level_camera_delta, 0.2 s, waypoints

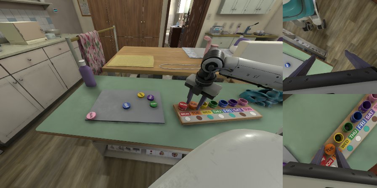R 285 375 360, 15 98 15, 61 2 -79, 45. L -392 178 39, 0 100 0, -85 0 -52, 128. Head -32 40. Camera 1361, 0 64 77, 100 0 0

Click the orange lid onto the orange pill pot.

R502519495497500500490 L501500502500500500500 E501501
